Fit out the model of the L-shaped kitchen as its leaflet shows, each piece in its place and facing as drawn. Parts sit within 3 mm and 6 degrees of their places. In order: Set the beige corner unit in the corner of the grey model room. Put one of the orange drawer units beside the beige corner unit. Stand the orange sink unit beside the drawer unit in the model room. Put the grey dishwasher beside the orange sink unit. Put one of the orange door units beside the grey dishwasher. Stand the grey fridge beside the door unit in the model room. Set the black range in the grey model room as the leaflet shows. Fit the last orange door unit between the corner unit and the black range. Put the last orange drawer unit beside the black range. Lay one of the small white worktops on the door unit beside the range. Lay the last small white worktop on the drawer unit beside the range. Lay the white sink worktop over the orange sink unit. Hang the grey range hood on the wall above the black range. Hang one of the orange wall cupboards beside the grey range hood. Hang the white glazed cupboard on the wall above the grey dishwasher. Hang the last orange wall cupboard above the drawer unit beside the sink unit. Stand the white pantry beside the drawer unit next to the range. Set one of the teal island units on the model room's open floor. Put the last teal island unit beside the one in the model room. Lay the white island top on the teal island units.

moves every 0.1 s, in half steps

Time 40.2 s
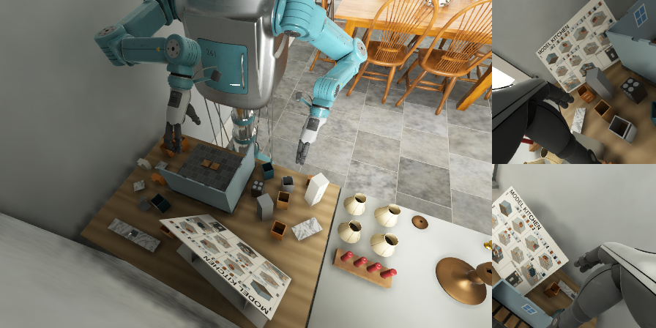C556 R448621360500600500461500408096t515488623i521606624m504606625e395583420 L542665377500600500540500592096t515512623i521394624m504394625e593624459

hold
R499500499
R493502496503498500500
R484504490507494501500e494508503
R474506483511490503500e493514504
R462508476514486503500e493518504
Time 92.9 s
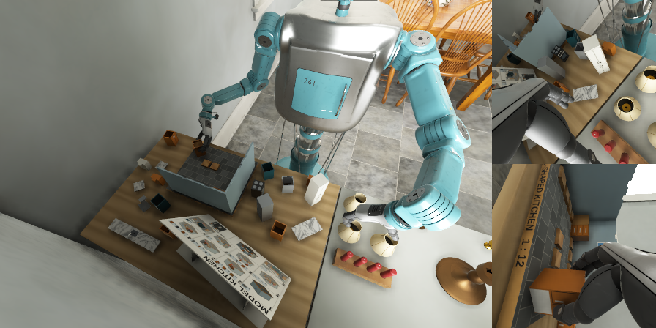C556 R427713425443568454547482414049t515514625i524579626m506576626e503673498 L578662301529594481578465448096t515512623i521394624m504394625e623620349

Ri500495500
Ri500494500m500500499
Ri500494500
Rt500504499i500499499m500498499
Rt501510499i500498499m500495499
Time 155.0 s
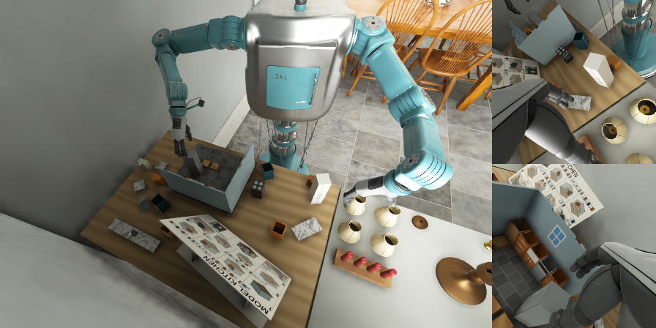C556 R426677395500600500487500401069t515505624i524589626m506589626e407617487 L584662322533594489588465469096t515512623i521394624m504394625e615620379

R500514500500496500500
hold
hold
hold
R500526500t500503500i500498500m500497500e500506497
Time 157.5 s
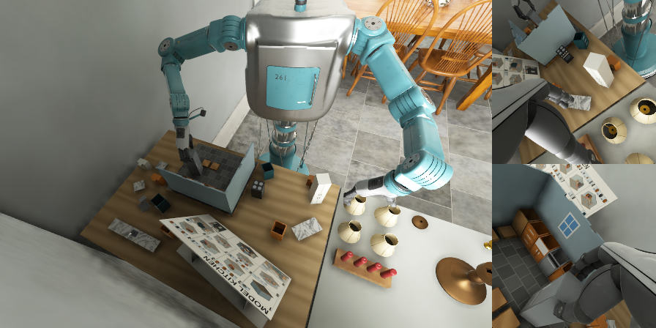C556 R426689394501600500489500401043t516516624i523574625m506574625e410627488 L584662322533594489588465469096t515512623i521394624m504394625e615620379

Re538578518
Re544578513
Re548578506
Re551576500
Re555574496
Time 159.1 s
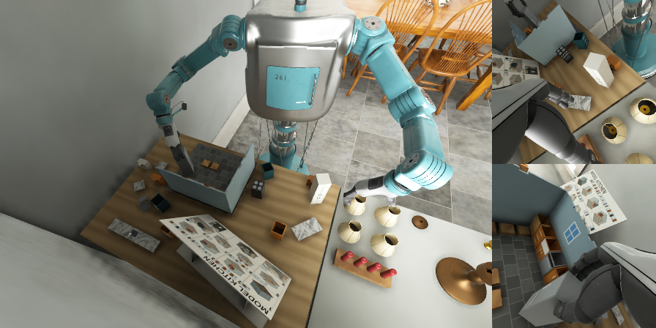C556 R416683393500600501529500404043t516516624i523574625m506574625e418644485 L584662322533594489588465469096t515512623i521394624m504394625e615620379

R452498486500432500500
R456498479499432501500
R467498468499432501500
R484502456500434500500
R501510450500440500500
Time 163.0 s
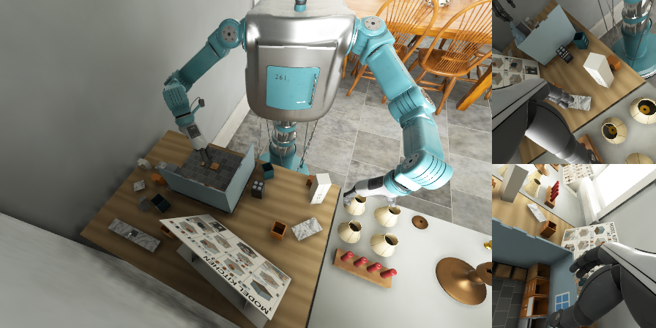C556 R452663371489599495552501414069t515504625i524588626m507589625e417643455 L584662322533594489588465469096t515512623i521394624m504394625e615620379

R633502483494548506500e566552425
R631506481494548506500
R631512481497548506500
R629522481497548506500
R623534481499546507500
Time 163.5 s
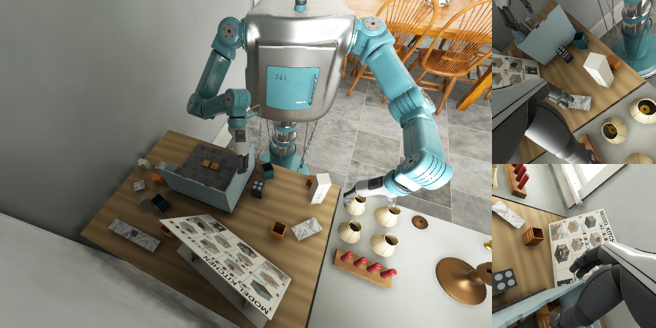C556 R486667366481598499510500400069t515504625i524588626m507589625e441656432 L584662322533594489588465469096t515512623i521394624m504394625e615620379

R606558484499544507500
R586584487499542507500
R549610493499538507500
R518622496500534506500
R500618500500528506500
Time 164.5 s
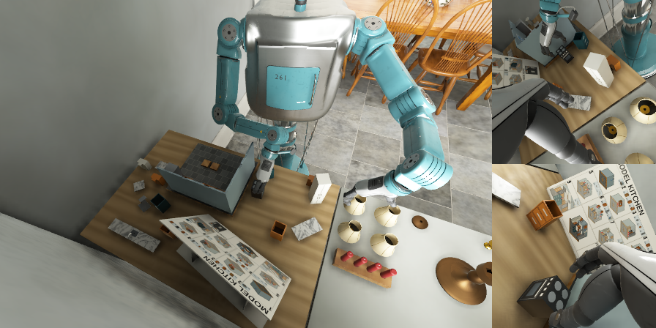C556 R501703364475596508468500405069t515504625i524588626m507589625e466666432 L584662322533594489588465469096t515512623i521394624m504394625e615620379

R496526501t500502500i500498500m500497500
R492548503t500504500i500496500m500495500
R490550504t500504500i500496500m500495500
R492536503499500499500t500504500i500496500m500495500
R496520501t499504500i500495500m500495500
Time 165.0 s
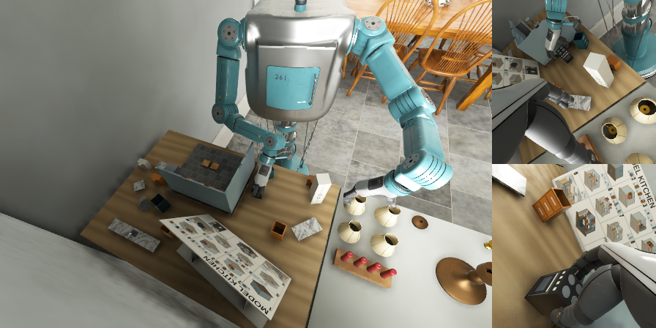C556 R499712365475597508468500405060t516509625i524584626m506583625e465668435 L584662322533594489588465469096t515512623i521394624m504394625e615620379

Rt499504500m500495500
Rt500504500i500495500m500495500
R500500500t500504500i500495500m500495500
Rt500504500i500495500m500495500
Rt500504500i500495500m500495500
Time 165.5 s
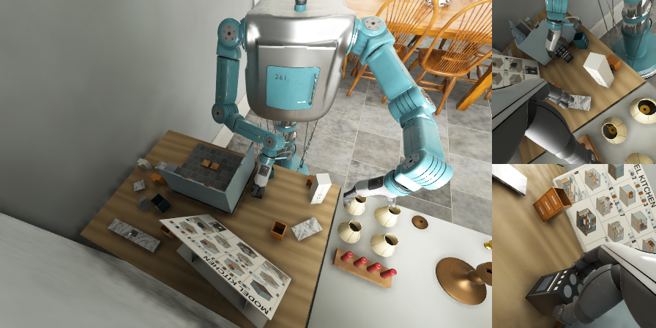C556 R499713365475597508468500405047t515514625i524576626m506575626e465668435 L584662322533594489588465469096t515512623i521394624m504394625e615620379

Rt500504500i500494500m500495500
Rt500499500i500494500m500500499
Rt500507499i500498499m500497499
Rt501515498i499496499m500494498
Rt502522496i499493498m500491497
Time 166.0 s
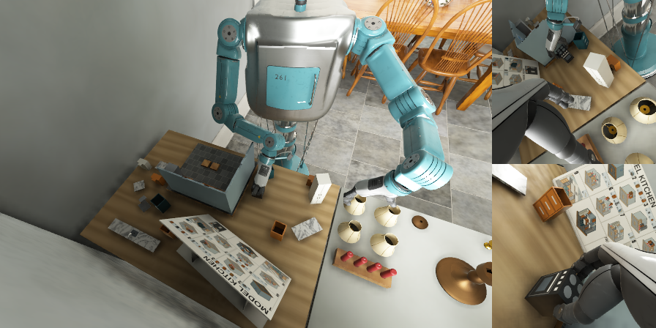C556 R499713365475597508468500405044t515515624i524574625m507574625e465668435 L584662322533594489588465469096t515512623i521394624m504394625e615620379

Rt501520497
R500496500i499490498m499489497
R500472500500496500500
R500444500500488500500
R500414500500468500500e459480485
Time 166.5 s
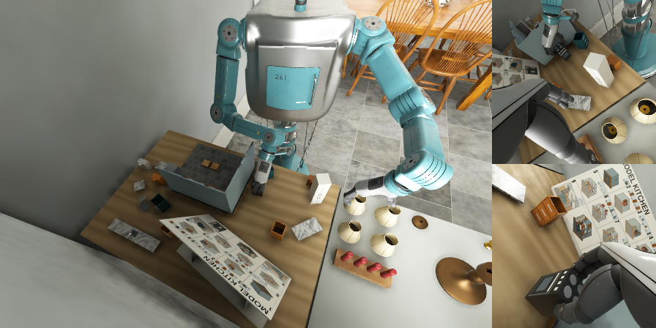C556 R499705365475597506475500403043t515515624i524573625m506573625e464668435 L584662322533594489588465469096t515512623i521394624m504394625e615620379

R500394503501450501500e442470479
R500388503501440501500e438464478
R500390503500436500500e438458478
R499392501500434500500
R497396503501434499500
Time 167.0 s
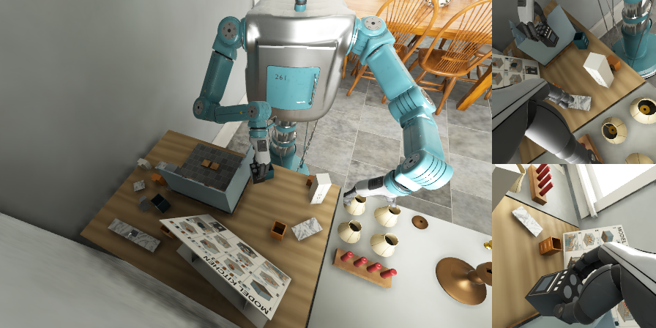C556 R499676365475596491530499405043t515515624i524573625m506573625e448658429 L584662322533594489588465469096t515512623i521394624m504394625e615620379

R494402506503434500500
R487408510501434501500
R470418518500434500500
R455432528501434499500
R438458540501434499500
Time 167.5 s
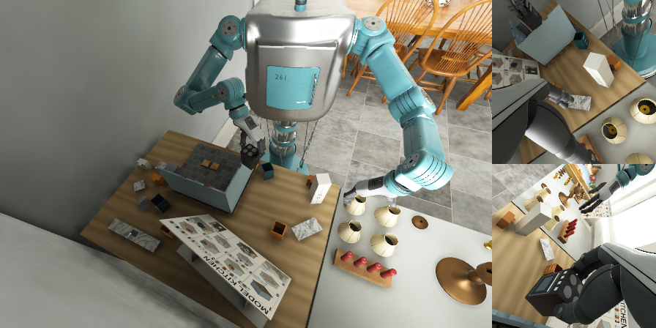C556 R492654370484596479580500439043t515515624i524573625m506573625e432644428 L584662322533594489588465469096t515512623i521394624m504394625e615620379

R427482545501434499500
R420494544501436499500
R417498538501436499500
R412500526500434500500
R414506513500434500500
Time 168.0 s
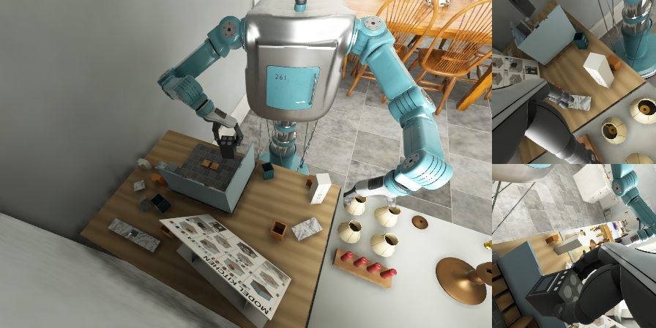C556 R471653379499596473600500496043t515515624i524573625m506573625e415635445 L584662322533594489588465469096t515512623i521394624m504394625e615620379

R436532502501436499500
R465562493501436499500
R491584489501434501500
R510592487501434501500
R518598487500434500500
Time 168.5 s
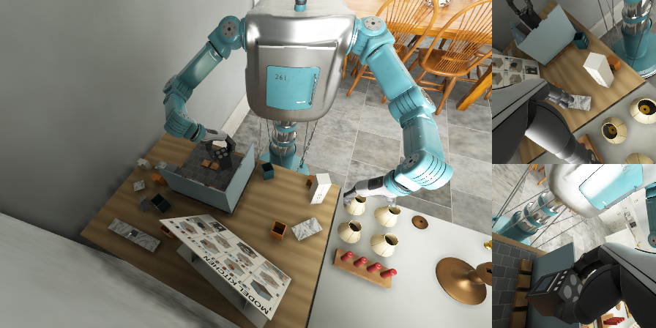C556 R466672378515596478585499553043t515515624i524573625m506573625e421639439 L584662322533594489588465469096t515512623i521394624m504394625e615620379

R521602487499436501500
R524606487499436501500e551514443
R524608487499438501500e555508442
R520602489499448501500
R516588493499462501500
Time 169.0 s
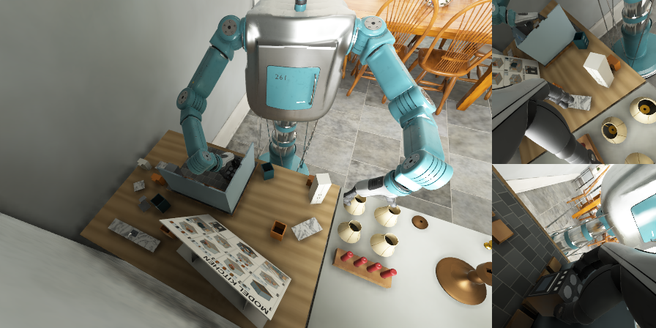C556 R473700375524596489545499589043t515515624i524573625m506573625e436644424 L584662322533594489588465469096t515512623i521394624m504394625e615620379

R508552494499478501500
hold
R500500500
hold
R500500500t500520496
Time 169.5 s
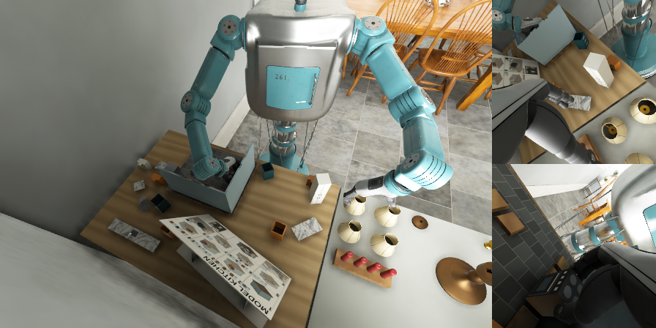C556 R473704375524596490539500592043t515515624i524573625m506573625e440645422 L584662322533594489588465469096t515512623i521394624m504394625e615620379

R508506500
R516510499497500500500
R511508500
hold
R500500500
hold
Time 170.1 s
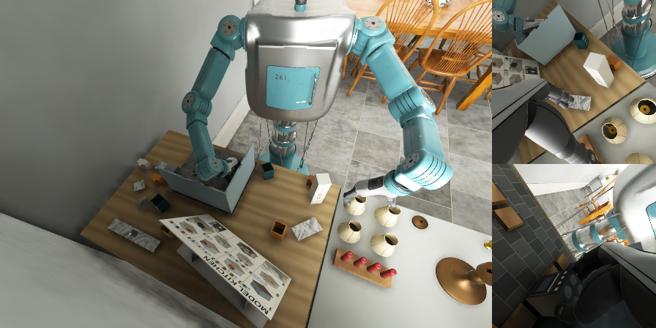C556 R475706375524596489539501592043t515515624i524573625m506573625e441646422 L584662322533594489588465469096t515512623i521394624m504394625e615620379

R500506500
R500512500
R500514500
R500510500
hold
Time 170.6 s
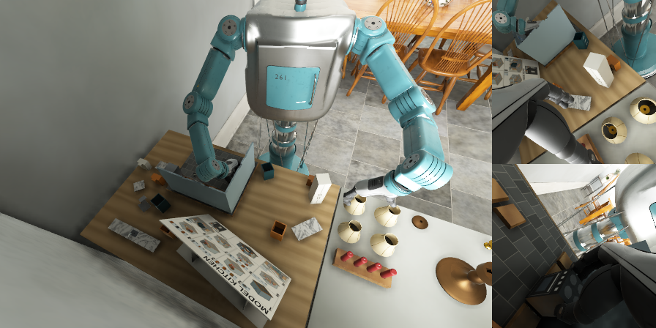C556 R475708374524596489540501592043t514515624i524573625m506573625e442647422 L584662322533594489588465469096t515512623i521394624m504394625e615620379

hold
R500500500t501515498i499493499m500493498
R500498500t500505500i500498500m500497500
Rt500499500i500501500m500501500
R499492499t500499500i500501500m500501500
R494472500500502500500t500499500i500502500m500502500
R489450503500506500500t500498500i500502500m500502500
R479430504501518499500t500495500i500507500m500507500e453474516
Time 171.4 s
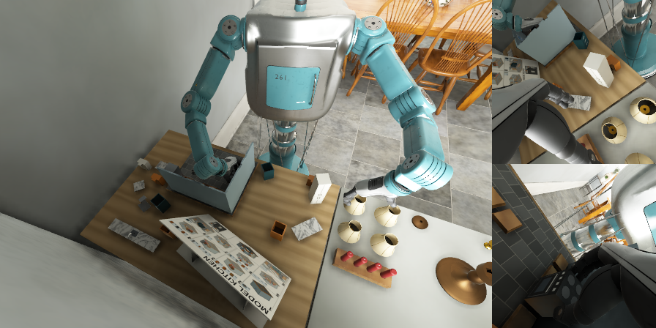C556 R474702375524596488541501591048t514513625i524576625m506576625e439645423 L584662322533594489588465469096t515512623i521394624m504394625e615620379

R472418506503528500500t500496500e442464521
R469418506504536499500t501499500e445466527
R472424503503538497500t501501500m500502500
R472430503503538497500
R473432504504536499500t500501500
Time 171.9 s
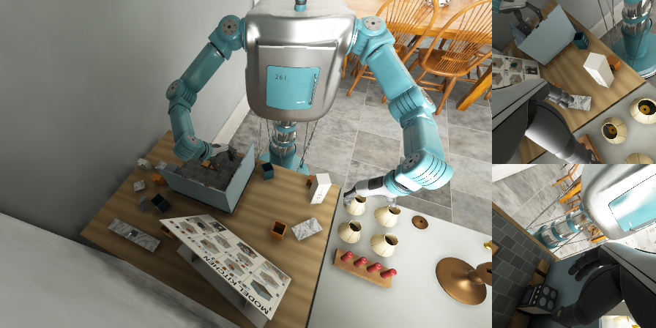C556 R466682376520596483568499574057t515510624i524582625m506582625e425637430 L584662322533594489588465469096t515512623i521394624m504394625e615620379

R472430503504536499500t500501500
R470428501503538497500
R466422503503538497500
R467422504503534497500
R480450503501520499500
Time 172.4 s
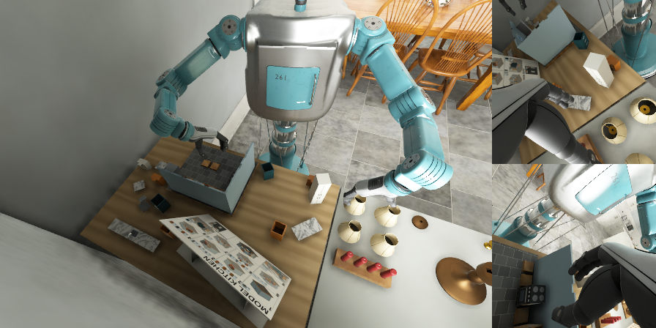C556 R458661377515597480588496547056t515511624i524582625m506582625e417630438 L584662322533594489588465469096t515512623i521394624m504394625e615620379

R494484500
R499500499
hold
B500499501
B499495508
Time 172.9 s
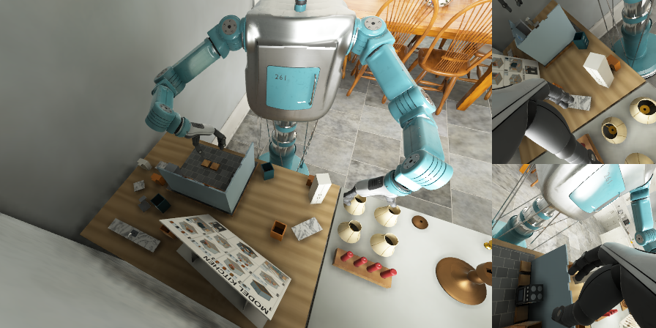C556 R457659377515597480589495544056t515511624i524582625m506582625e416629438 L584662322533594489588465469096t515512623i521394624m504394625e615620379

B497485520
B495474535
B493465548
B493458558
B492453565
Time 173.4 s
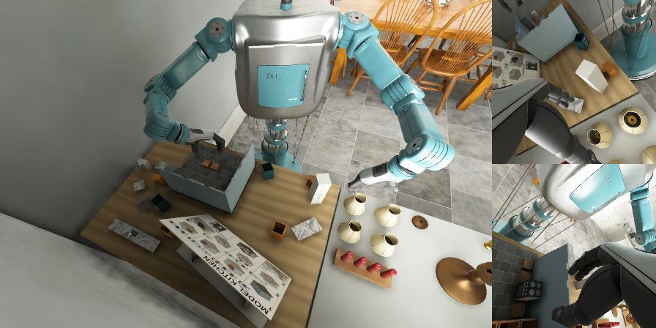C556 R457659370518597482582495557056t515511624i524582625m506582625e407629425 L591662335534594494592465483096t515512623i521394624m504394625e613620396

B492450569
B492449569
B492451567
B493455562
B494462553
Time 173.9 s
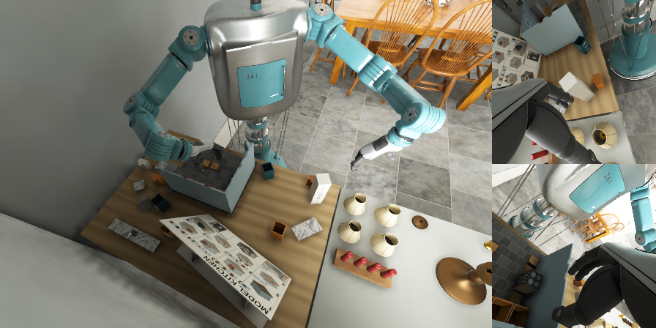C556 R459659359522597488564495577056t515511624i524582625m506582625e397629399 L598662360535594503593465507096t515512623i521394624m504394625e604620425

B495470541
B496480528
B498490514
hold
hold
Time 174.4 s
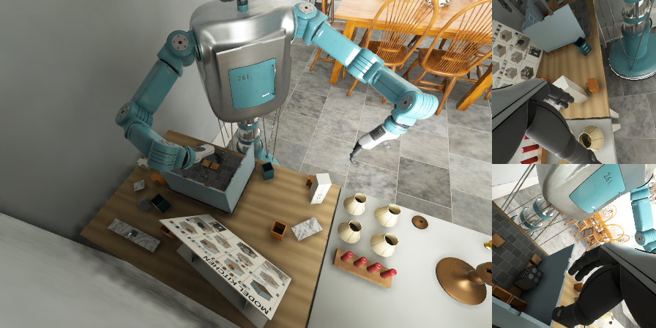C556 R461659355523597490557495582056t515511624i524582625m506582625e395629389 L599662369534594506592465516096t515512623i521394624m504394625e598620434

hold
hold
R497502497500502500500m500499500
R489510483500508500500t500506500i500494500m500494500
R476522468501518499500t500512500i500488500m500488500
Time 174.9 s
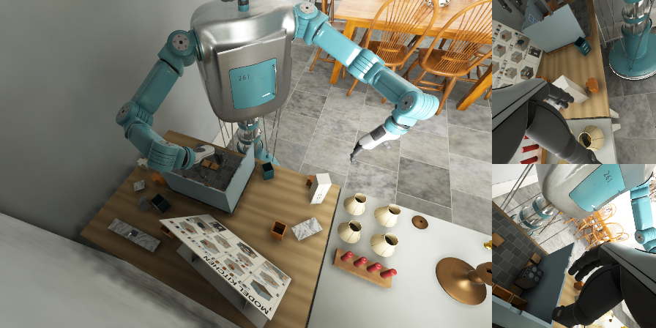C556 R460660353523597489559495581054t515512625i524581625m506581625e395629389 L599662368534594506592465516096t515512623i521394624m504394625e598620434

R456542448504536499500t500512500i500488500m500488500
R435556432504552499500t500511500i500493500m500493500
R415548430503562497500t500503500i500495500m500495500
R398532435503568497500t500504500
R392530449503570497500t500502499m500498499
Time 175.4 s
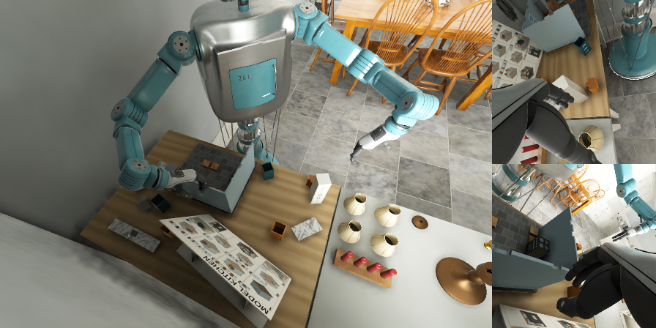C556 R441671337518597483589491545028t515525625i524568626m506568626e387630396 L599662368534594506592465516096t515512623i521394624m504394625e598620434

R392540461503568497500t500509498i500495499m500495498
R394554471501568496500t500502500i500499500m500499500e448484552
R395564475501568496500t500506499i500497499m500497499e453484552
R397574479501568496500t500497501i500502500m500502501
R405582482500562494500
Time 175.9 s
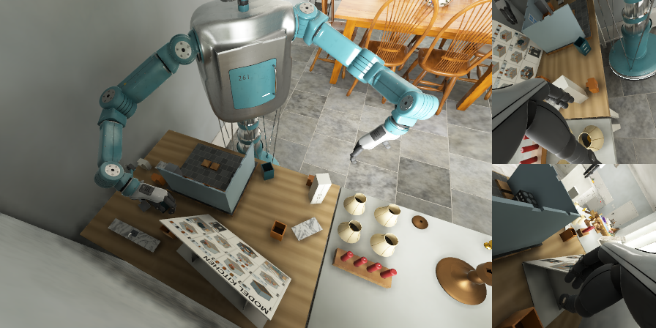C556 R412687329509597477598487483019t515531624i524564625m506564624e375627409 L599662369534594506592465516096t515512623i521394624m504394625e598620434

R433586485499548496500
R467586490499534499500
R490556496499518501500
R500520500
R503502500
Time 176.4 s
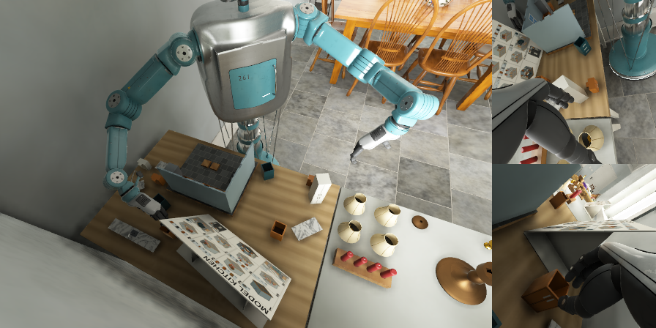C556 R402703326504597474589485457024t515528624i524566625m506566625e376634412 L599662368534594506592465516096t515512623i521394624m504394625e598620434

hold
R501504499t500503500i500499500m500497500
R501526496t500506500i500496500m500495500
R501546493501498499500
R501548493t500505500i500496500m500495500
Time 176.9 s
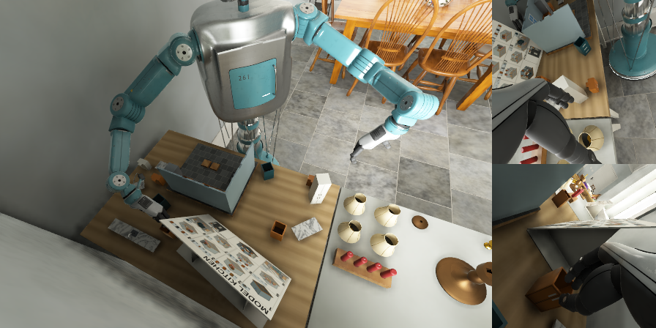C556 R403708326505597475589485458016t515532624i524563625m506562625e379638410 L599662369534594506592465516096t515512623i521394624m504394625e598620434

R499538496t500504500i500496500m500495500
R499522499t500504500i500496500m500495500
Rt500504500i500496500m500495500
Rt500505500i500496500m500495500
Rt500505500i500496500m500495500
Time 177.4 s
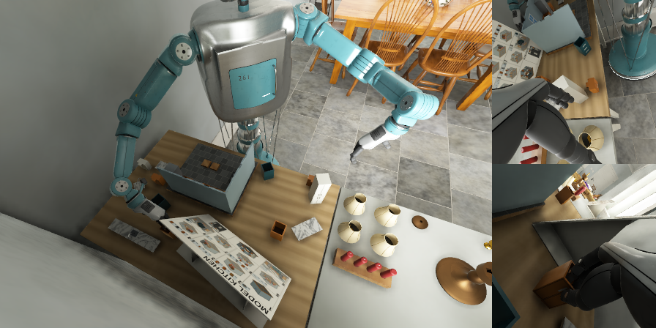C556 R403713325505597475589484458004t516538625i524558625m506555626e383642409 L599662368534594506592465516096t515512623i521394624m504394625e598620434

Rt500505500i500496500m500495500
Rt500500499i500495500m500500499
Rt500504499i500499500m500498499
Rt500510497i499498499m500496498
Rt501515495i499497498m500493497
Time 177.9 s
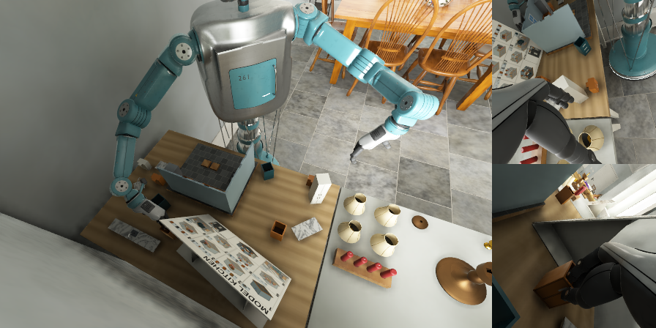C556 R403713325505597475589485458000t515540625i524555626m506554626e383641409 L599662368534594506592465516096t515512623i521394624m504394625e598620434

Rt501515494i499495497m499492496
Rt501514495i499493497
hold
R500496500 L501498501499498501500
R499478499i498494498m500492496 L510490504499484507500
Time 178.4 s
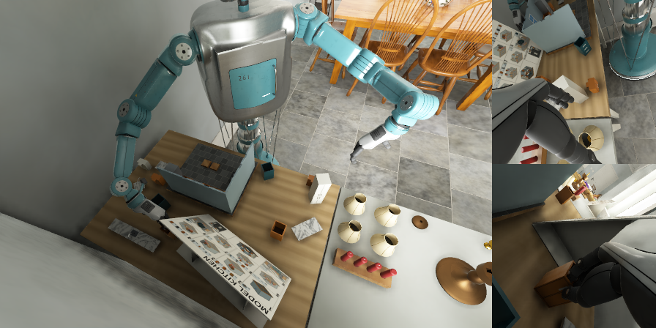C556 R403713325505597475589485458000t516541624i524555625m506553626e383641409 L599662369534594506592465516096t515512623i521394624m504394625e599620434

R499456499 L518482507496468516500
R500434500e465454513 L523482511493454521500
R501420501e460442511 L525488514490446524500
R500412500 L527492515487444524500
R500410500 L525494514483444523500
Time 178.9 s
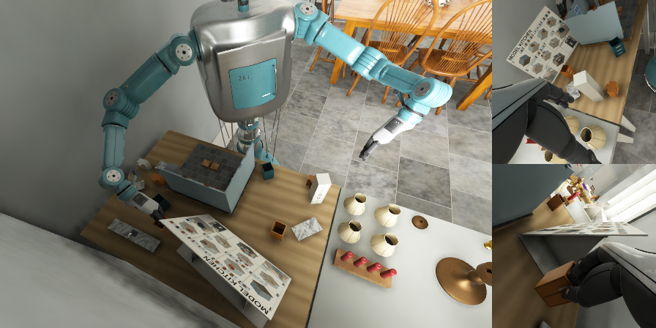C556 R402695325504597475589485458000t516541624i524555625m507553626e374630411 L604658372513599509582485555096t515512623i521394624m504394625e606624444

R500410500 L524494513480444520500
R500418503 L523494514479444518500
R500448500 L521496515477444517500
R500482500 L520496517476442516500
L518498516473442513500
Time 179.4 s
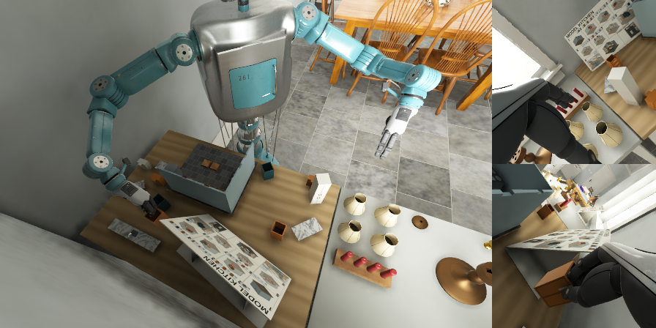C556 R403679325505597475589485458000t516541624i524555625m507553626e370619413 L609657375496599490543511590096t515512623i521394624m504394625e614634466

L518498516473444510500
L517496517472444506500
L516496516472442503500
L514498514472444500500
L514496514472444497500
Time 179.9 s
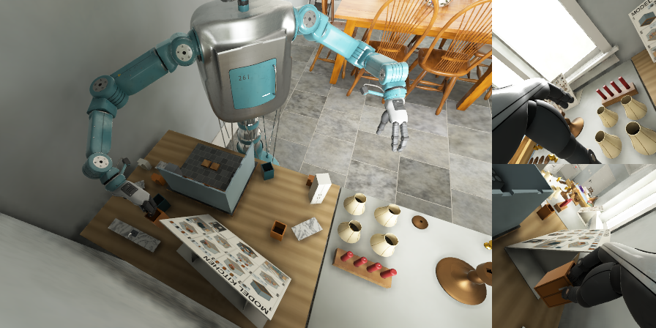C556 R402679325505597475589485458000t516541624i524555625m507553626e370619413 L614656378504593464493536593096t515512623i521394624m504394625e614640487

L518496516472444494500
L518496516475446492500
L514498511484464496500
hold
hold
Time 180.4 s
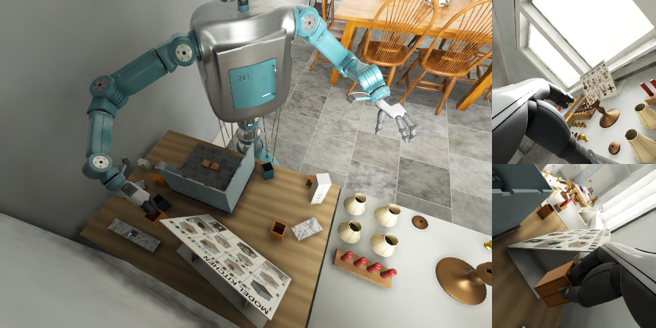C556 R402679325505597475589485458000t516541624i524555625m507553626e370619413 L618654381522585452463552577096t515512623i521394624m504394625e605652490

hold
hold
hold
B501504496
B504515486
B507529472
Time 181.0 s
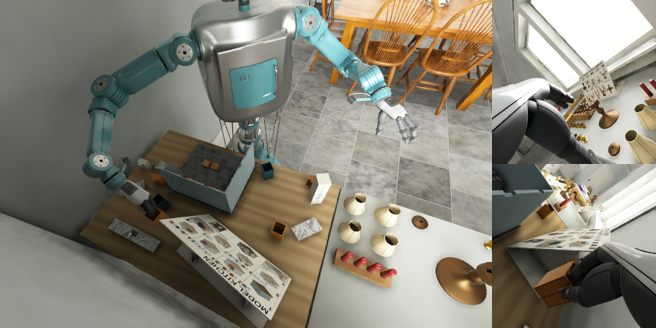C556 R402680327505597475589484456000t516541624i524555625m507553626e372619415 L619654378522585452465552578096t515512623i521394624m504394625e608652488

L507502501500500500500 B511542460
L506502500 B513550453
B514552451
B513549454
B511541461
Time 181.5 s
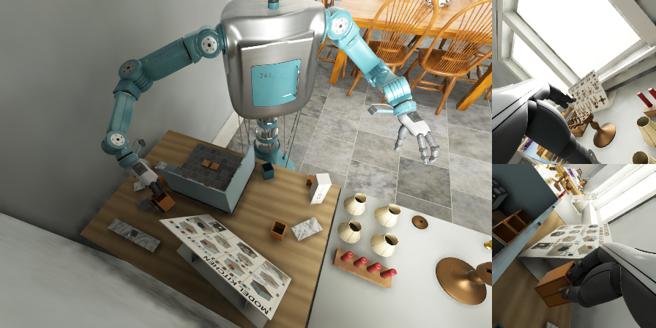C556 R405679345500597474580485442000t516541624i524555625m507553626e389619438 L628654358513585449479552583096t515512623i521394624m504394625e635652468

B508528472
B504513486
hold
hold
hold
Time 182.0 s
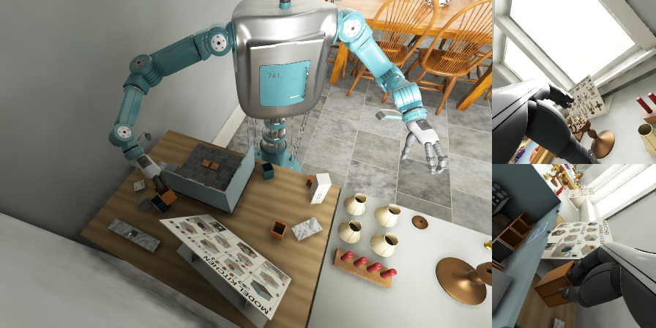C556 R405679350499597474576485437000t516541624i524555625m507553626e395619443 L628654351510585449483552584096t515512623i521394624m504394625e643652461

hold
hold
hold
R499472501500496500500
R501440501500492500500
